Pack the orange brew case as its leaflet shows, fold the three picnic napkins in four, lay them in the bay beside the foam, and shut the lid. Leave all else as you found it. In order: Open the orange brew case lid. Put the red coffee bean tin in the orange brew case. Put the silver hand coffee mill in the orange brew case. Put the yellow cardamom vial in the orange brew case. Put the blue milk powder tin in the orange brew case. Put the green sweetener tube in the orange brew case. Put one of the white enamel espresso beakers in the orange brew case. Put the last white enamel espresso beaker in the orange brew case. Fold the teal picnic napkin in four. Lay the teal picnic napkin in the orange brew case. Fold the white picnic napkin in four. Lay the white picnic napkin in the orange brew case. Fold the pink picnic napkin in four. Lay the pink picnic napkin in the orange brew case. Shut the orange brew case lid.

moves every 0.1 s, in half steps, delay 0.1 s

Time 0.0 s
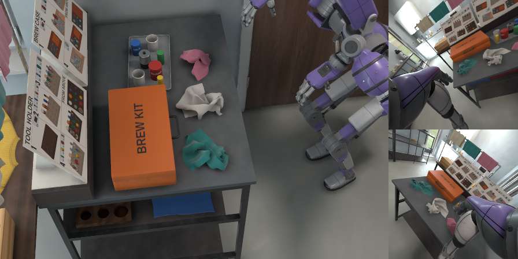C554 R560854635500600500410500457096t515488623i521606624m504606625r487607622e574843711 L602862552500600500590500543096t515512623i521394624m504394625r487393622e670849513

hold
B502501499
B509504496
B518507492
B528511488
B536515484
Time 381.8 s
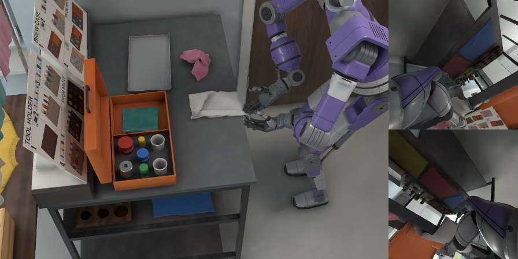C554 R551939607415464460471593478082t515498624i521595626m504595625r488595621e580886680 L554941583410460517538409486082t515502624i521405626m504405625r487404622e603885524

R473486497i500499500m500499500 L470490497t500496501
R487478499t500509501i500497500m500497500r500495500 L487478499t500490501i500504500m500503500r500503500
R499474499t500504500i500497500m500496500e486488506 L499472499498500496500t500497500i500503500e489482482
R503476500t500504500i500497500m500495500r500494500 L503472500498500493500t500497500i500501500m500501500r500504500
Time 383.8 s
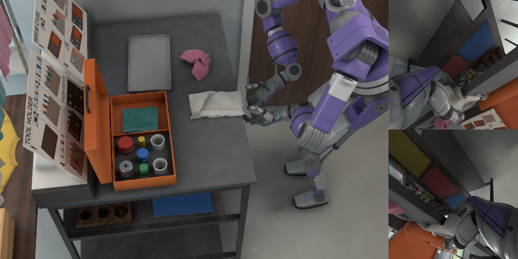C554 R551931606413474459480596483052t515515625i521582626m504583625r488582621e575881684 L553931583405475518524403489060t515491625i521417625m504417625r487416622e601878516

R513478498509500478500t500503500i500495500m500495500r500495500 L511476505496500477500t500490500i500505500m500505500r500505500
R508476497511500477500i500495500m500495500r500495500 L507474504495500476500i500505500m500505500r500505500
R506476497512500476500t500504500i500495500m500495500r500495500 L504474504495500473500t500497500i500505500m500505500r500505500
R501476499513500474500t500504500i500495500m500495500r500495500 L500474503493500472500t500496500i500505500m500505500r500505500e476470488
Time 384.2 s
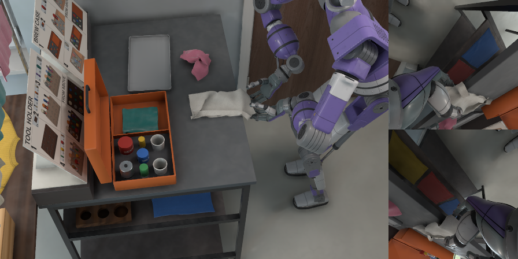C554 R553927606410492458496599490044t515518625i521577626m504577625r488576621e573877687 L555927584402493518506401492044t515482625i521423625m504423625r487422622e599873512

R497476497512500473500t500504500i500495500m500495500r500496500 L497476503493500472500t500496500i500505500m500505500r500505500
R496480496510500474500t500504500i500494500m500495500r500496500 L496480502495500473500t500495500i500505500m500505500r500505500
R498486496509500478500t500504500i500495500m500495500r500496500e474478495 L496484502496498477500t500495500i500505500m500505500r500505500
R499490499508500486500t500501500i500498500m500499500r500495500 L497490503498498482500t500496499i500502500m500501500r500506500
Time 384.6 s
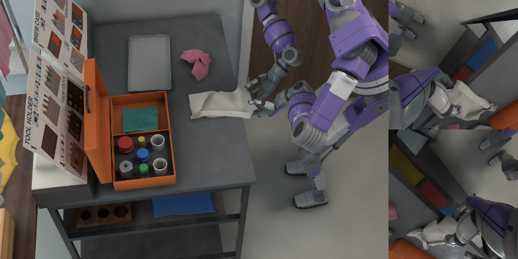C554 R553924605410512457514599498033t515522625i521570626m504571625r488571621e568872687 L555923585402512518487401496034t515477625i521429625m504429625r487429622e594867510

R499496499505500489500t500508498i500495499m500498499r500495500 L499496501498500487500t501490498i500505499m500503499r500506500
Rt500502500i500498500m500499500r500498500 Lt500497499i500502499m500501499r500503500
Rt500509498i500494499m500497500r500497500 L500500500t500492498i500505499m500503499r500504500
Rt500498501i500501501m500499501r500502500 Lt499504501i500499501m500501501r500497500
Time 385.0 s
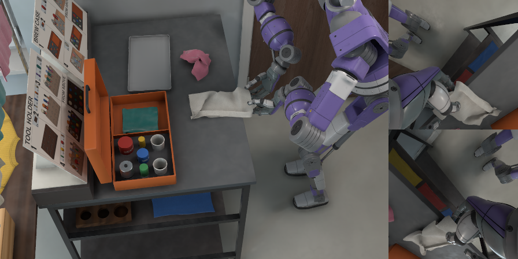C554 R553923605411518458519598501025t515527624i521567625m504569625r488566621e566870687 L555923585403517518482402496024t515471623i521433624m504431625r488434622e593866510

Ri500502500 Lm500500501r500497500
hold
hold
R497500500t500502500i500499500m500498500 L497502500t500499500i500502500m500502500r500502500
R496502499t500506500i500496500m500494500r500496500 L494502500t501494500i500506500m500506500r500506500
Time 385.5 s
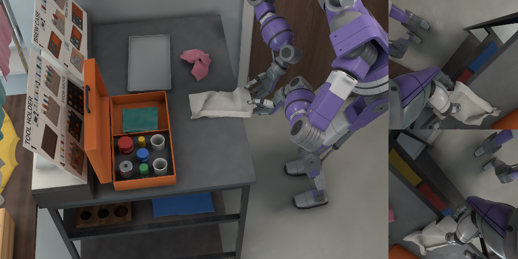C554 R553923605411517458519598501028t515525625i521568625m504569626r488568621e566870687 L555923585403517518482402496028t514474624i521432626m504432626r487431622e593866510

R493504499 L494504500
R496506499t500505500i500495500m500494500r500496500 L496506499t500495500i500506500m500506500r500506500
R499506499t500505500i500495500m500494500r500496500 L499508499t500496500i500506500m500506500r500506500
R503506500t500505500i500495500m500494500r500496500 L500506500t500496500i500506500m500506500r500506500
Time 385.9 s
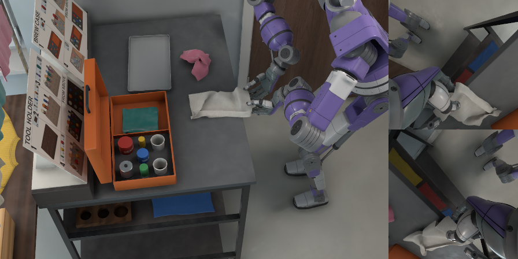C554 R551924605411517458519598501016t515532625i521563625m504562626r488564621e566870687 L553924585403517518482402496015t515468624i521438626m504438626r487438622e593866511

R503506500t500505500i500495500m500494500r500496500 L503506500t500496500i500507500m500506500r500506500
R500506500t500505500i500495500m500494500r500496500 L503506500t500496500i500507500m500506500r500506500
R500506500t500505500i500495500m500494500r500496500 L500506500t500495500i500507500m500506500r500506500
Rt499505500i500495500m500494500r500496500 L500504500t500495500i500507499m500506500r500506500
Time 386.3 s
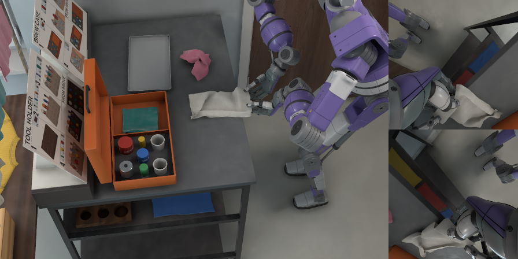C554 R552925605411517458519598501003t516537625i521557626m504555626r488559621e566871687 L554926585403517518482402496003t515464624i521446626m504446626r487445622e593867511

Rt499505500i500495500m500494500r500496500 Lt500495500i500506498m500506499r500506500
R500502500t500506500i500494500m500494500r500496500 Lt500494499m500505499r500505499
Rt500507499i500493499m500495499r500496500 Lt500493499
Rt500504499i500492498r500496500 Lt500491497i499505498
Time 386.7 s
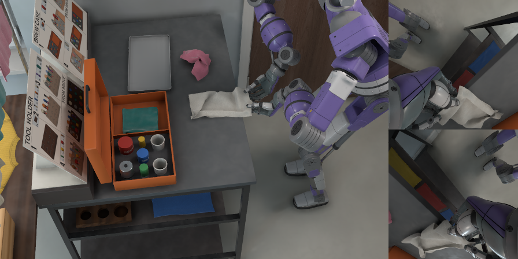C554 R552926605411517458519598501000t515539626i521554627m504550627r488554621e567871687 L554926585403517518482402496000t515463625i522449626m504451626r487452622e593867511

Rt500511497i500494498m500495497r500493500 Lt501486495i499509497m501504498
Rt501517494i499492497m501494496 Lt502482493i498511496m501506497
Rt501522492i499490496m501493496
hold
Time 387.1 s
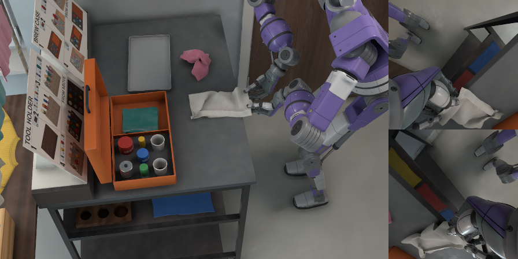C554 R552926605411517458519598501000t516538626i521551626m504548626r488548622e567871687 L554926585403517518482402496000t515462625i521450626m504451626r487453621e593867511

hold
hold
hold
L500500500
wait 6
R500474500501500496500 L503476500501500496500
R499450501500502492500t501524492i498490496 L503450500503500491500t502480493i499512496
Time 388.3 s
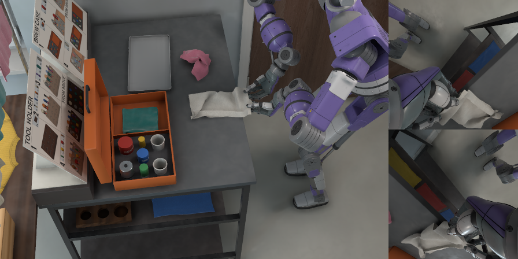C554 R552924605411519458520598501000t516538626i522550625m504548626r488547621e566871687 L554924585403518518481402496000t514462625i520450626m504451626r487453621e593866510

R489438500501502490500t501525491m500493496 L494438497502498489500t502479492
R479440499501500490500 L481440496500498489500m501506497
R474444498501500490500 L473444497501500490500t503479492i500513495
R473444497503502491500i499489496m502494497 L473442497501500490500e473452491
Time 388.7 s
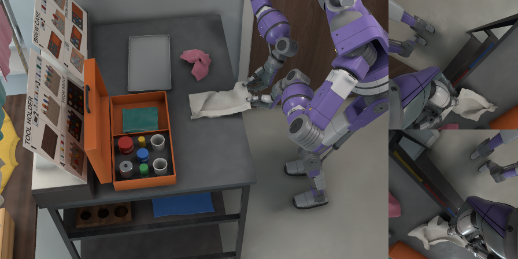C554 R548912605413525458527596501000t515538626i521550625m502547626r488547621e562863689 L551912585405526518473404495000t514461625i520449626m504451626r487453621e589859508

R470444497503502491500 L472442495501498490500
R469446498503500491500 L469446495500498492500
R466446498501500490500 L465446497500498492500m500507496
R469450498501502490500 L469450498500500492500
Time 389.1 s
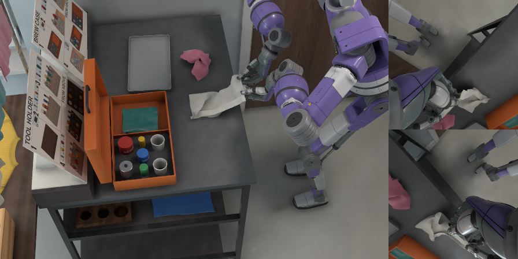C554 R542901604414532459533594503000t515539626i521551626m504548626r488547621e557855689 L545901584407532517467406494000t513462625i522452625m504451626r487453621e584849506

R480468498 L480468498501500493500
hold
Lt504478492
R499500501500500500500 L500500500
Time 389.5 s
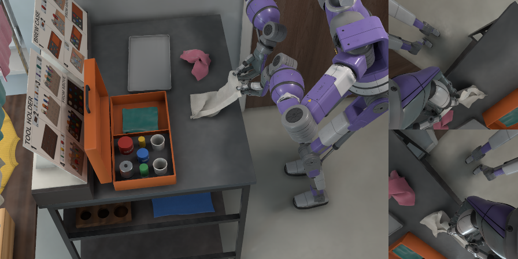C554 R540897604415534460536593503000t515539626i521551626m504548626r488547621e555852689 L543897584408535517464407494000t513462625i522452625m503451626r487453621e583845506

hold
hold
hold
hold
R473464499501500493500e487460502 L472464498500498494500
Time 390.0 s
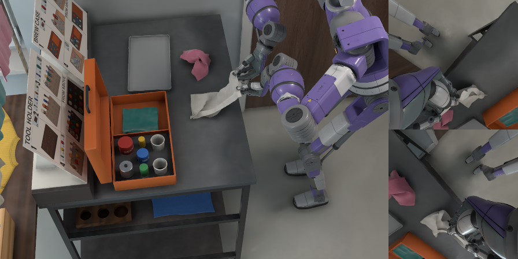C554 R540897604415534460536593503000t515539626i521551626m504548626r488547621e555851689 L543897584408535517464407494000t513462625i522452625m503451626r487453621e583845506

R446426499504502487500 L445426498500498486500
R429404497505502483500 L429406497501498482500
R431408498504502481500 L433410498501498482500
R438412499501502484500 L439412498502498486500
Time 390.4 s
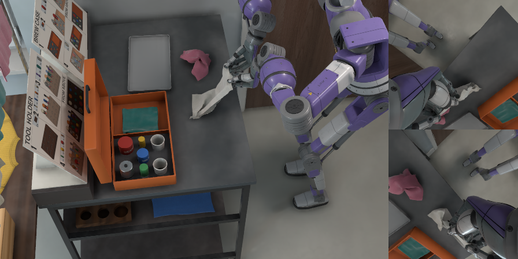C554 R526879603419545462547588505000t515539626i521551626m504548626r488547621e551837689 L529879583413546516453412493000t513462625i522452625m503451626r487453621e578832507

R448422500500502489500 L448422500502498489500
R449426499500504489500 L450428500504498490500
R449428499501504490500 L450430500504498490500
R449430499501502490500 L450430497501496490500
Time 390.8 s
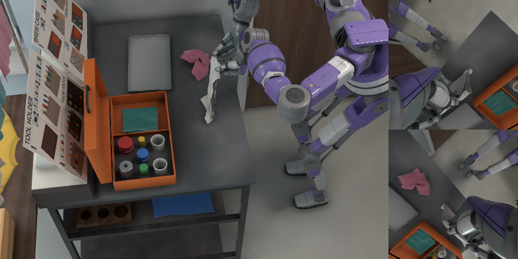C554 R517865603422551463553584504000t515539626i521551626m504548626r488547621e549827688 L520866583416551516447416491000t513462625i522452625m503451626r487453621e575823510

R453434500501502490500 L452432499501496490500
R455434501500502492500 L453434500501498493500e485460522
R459440503501502496500 L459442500500500494500
R462444503503500497500 L463446501498500496500
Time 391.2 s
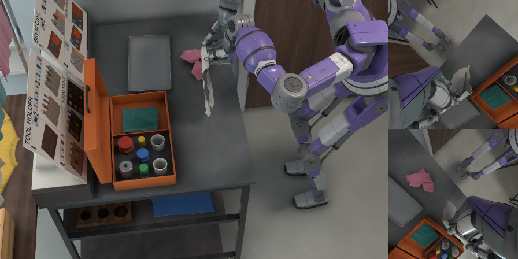C554 R508853603425556464558581504000t515539626i521551626m504548626r488547621e547821684 L511853583419556515442419490000t513462625i522452625m503451626r487453621e571815515

R465448503503500497500 L466448501
R477468501 L479466499
L491486497500500500500
hold
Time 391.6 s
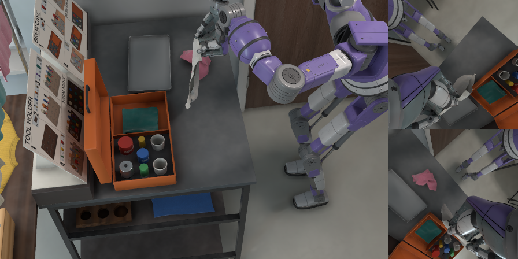C554 R503845603426558465560580506000t515539626i521551626m504548626r488547621e547817681 L506846583420558515441420490000t513462625i522452625m503451626r487453621e569812518

hold
hold
hold
hold
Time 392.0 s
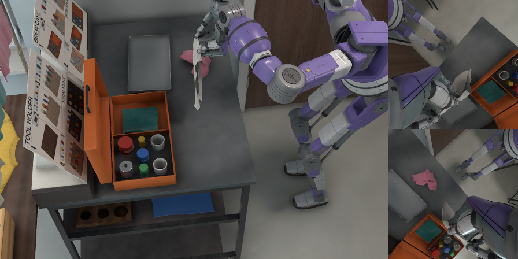C554 R503845603426557465560580505000t515539626i521551626m504548626r488547621e547817681 L506846583420558515441420490000t513462625i522452625m503451626r487453621e569812518

L500500500
hold
hold
hold
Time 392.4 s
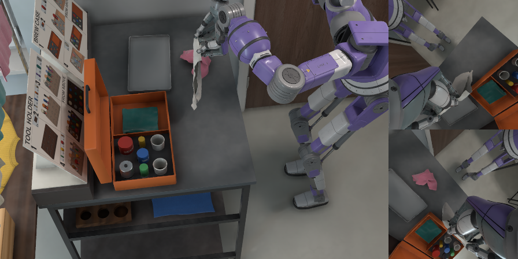C554 R503845603426557465559580505000t515539626i521551626m504548626r488547621e547817681 L506846583420558515441420490000t513462625i522452625m503451626r487453621e569812518

hold
hold
R501490501 L504494498
R503480500 L508486500
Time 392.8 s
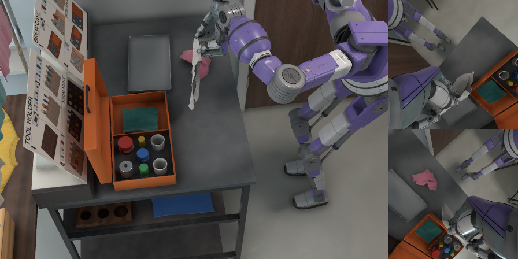C554 R503845603426557465559580505000t515539626i521551626m504548626r488547621e547817681 L506845583420558515441420490000t513462625i522452625m503451626r487453621e569812518

R504472501 L508482500
R504474501 L508484500
L506490500
hold
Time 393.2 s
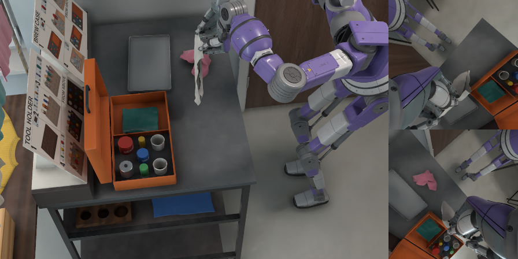C554 R504840603426557465559580505000t515539626i521551626m504548626r488547621e547814681 L508842584420558515441420490000t513462625i522452625m503451626r487453621e570810518

R499500501
hold
hold
B502501500
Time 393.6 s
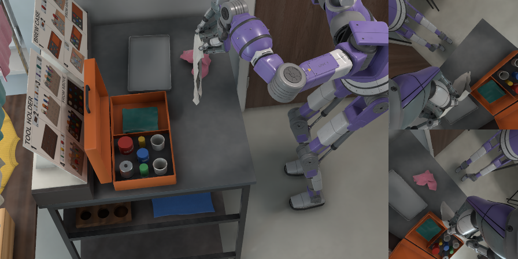C554 R504840603426557465559580505000t515539626i521551626m504548626r488547621e547814681 L508842584420558515441420490000t513462625i522452625m503451626r487453621e570810518

B510503500
B523506500
R493502499 B538509501
B550512501
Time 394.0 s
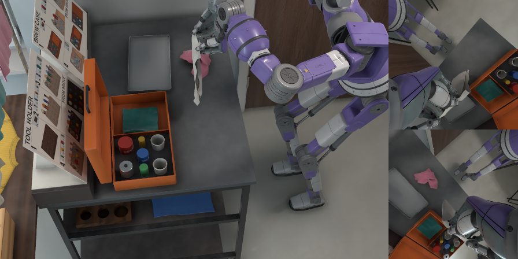C554 R497840600426557465559580505000t515539626i521551626m504548626r488547621e539814677 L501842581419557515441420490000t513462625i522452625m503451626r487453621e562810515

B558515501
B561516501
B558515501
B552513500
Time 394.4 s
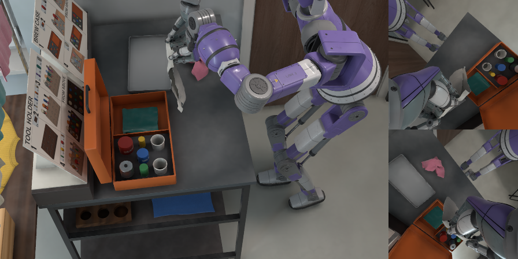C554 R472840590426557465560580506000t515539626i521551626m504548626r488547621e515814668 L476842570420558515441420490000t513462625i522452625m503451626r487453621e538810505

B543511500
B531508500
B517505501
hold
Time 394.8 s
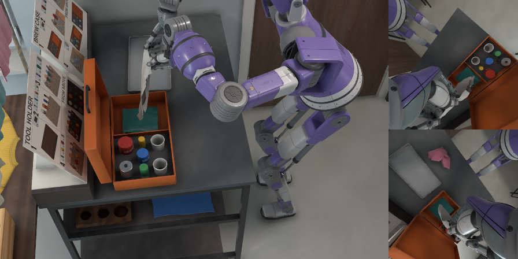C554 R458841584426558465560580506000t515539626i521551626m504548626r488547621e502814662 L462843564420558515440420490000t513462625i522452625m503451626r487453621e525810500

hold
hold
hold
hold
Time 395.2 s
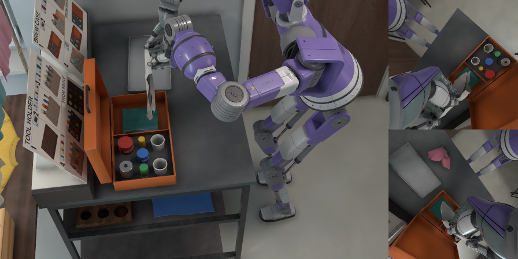C554 R460840585426557464559580506000t515539626i521551626m504548626r488547621e502814662 L464842565420558515441420490000t513462625i522452625m503451626r487453621e526810500

hold
hold
hold
hold
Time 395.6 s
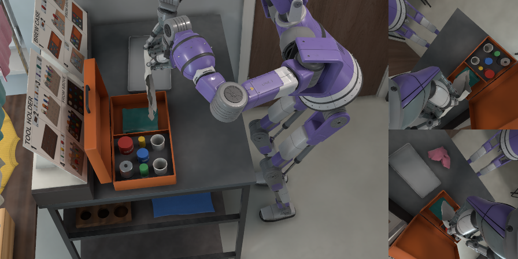C554 R460840585426557465559580506000t515539626i521551626m504548626r488547621e502814662 L463842565420558515441420490000t513462625i522452625m503451626r487453621e525810500

hold
R500500500 L500500500
hold
hold
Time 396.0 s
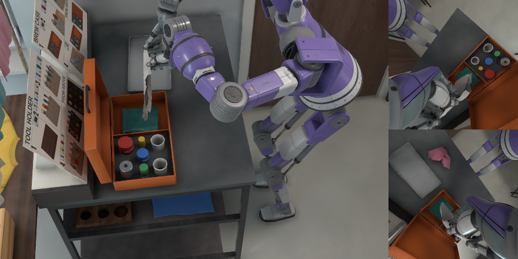C554 R460840585426557465559580506000t515539626i521551626m504548626r488547621e502814662 L463842565420558515441420490000t513462625i522452625m503451626r487453621e525810500

hold
hold
hold
hold
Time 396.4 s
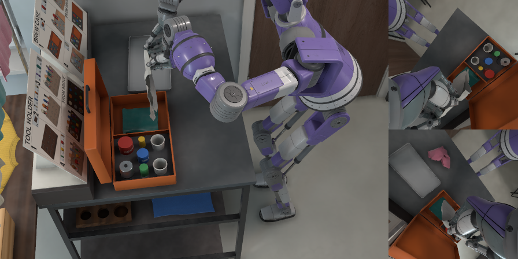C554 R460840585426557465559580506000t515539626i521551626m504548626r488547621e502814662 L463842565420558515441420490000t513462625i522452625m503451626r487453621e525810500

hold
hold
hold
hold
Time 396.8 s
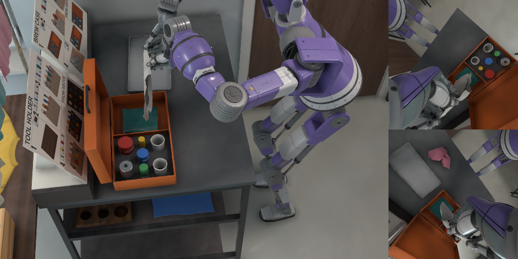C554 R459840585426557465559580506000t515539626i521551626m504548626r488547621e502814662 L463842565420558515441420490000t513462625i522452625m503451626r487453621e525810500

hold
hold
hold
hold
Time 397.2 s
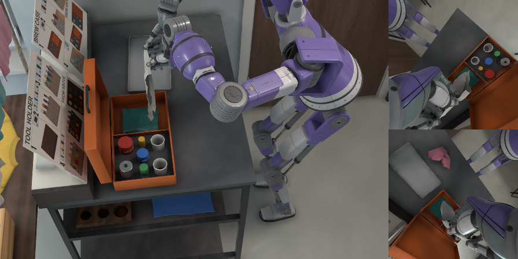C554 R459840585426557465559580506000t515539626i521551626m504548626r488547621e502814662 L463842565420558515441420490000t513462625i522452625m503451626r487453621e525810500

hold
hold
hold
hold
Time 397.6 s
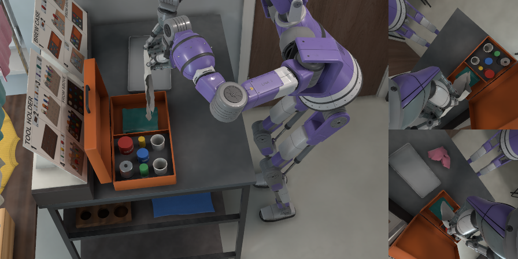C554 R460840585426557465559580506000t515539626i521551626m504548626r488547621e502814662 L463842565420558515441420490000t513462625i522452625m503451626r487453621e525810500

hold
hold
hold
hold
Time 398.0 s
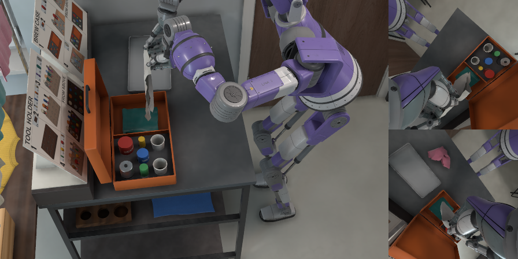C554 R460840585426557465559580506000t515539626i521551626m504548626r488547621e502814662 L463842565420558515441420490000t513462625i522452625m503451626r487453621e525810500

hold
hold
hold
hold
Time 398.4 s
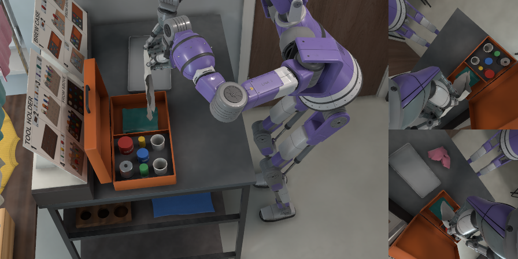C554 R460840585426557465559580506000t515539626i521551626m504548626r488547621e502814662 L463842565420558515441420490000t513462625i522452625m503451626r487453621e525810500

hold
R517526508 L516524507
R532552516 L532550513
R533562517 L534562516
R522558512 L523558511
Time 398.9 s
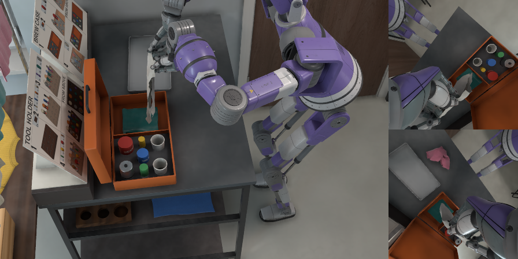C554 R464848587426557465559580506000t515539626i521551626m504548626r488547621e503819667 L468850567419557515441420490000t513462625i522452625m503451626r487453621e526814498

R502552504 L500552503
R479546499 L479544496
R460530496 L462530494
R452516493 L452518493
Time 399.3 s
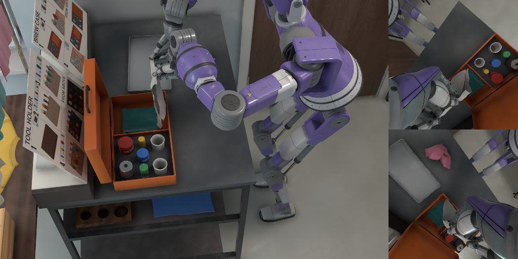C554 R461858587426557465559580506000t515539626i521551626m504548626r488547621e503824667 L465859567420558515441420490000t513462625i522452625m503451626r487453621e525819499

R449510493 L449510493
R447510495 L447510492e489500517
R445514495 L445514492
R442518495 L442516492
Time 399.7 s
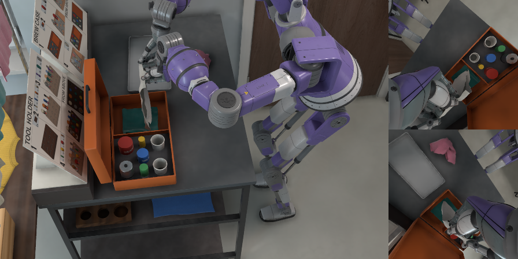C554 R450860586426558465560580506000t515539626i521551626m504548626r488547621e501825662 L454861566420558515441420490000t513462625i522452625m503451626r487453621e522820503

R439520492 L439522492
R439520492 L439522492
R446526493 L445526492
R452530496e493506472 L450530492
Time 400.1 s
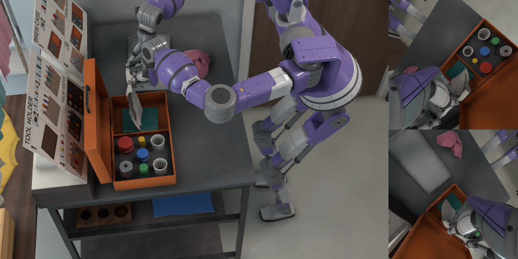C554 R438865584426558465560580506000t515539626i521551626m504548626r488547621e500827655 L442866564420558515441420490000t513462625i522452625m503451626r487453621e519823509

R453534494e495506470 L453534492
R455536496 L454536493
R462546494 L462548494
R469560495 L469562495
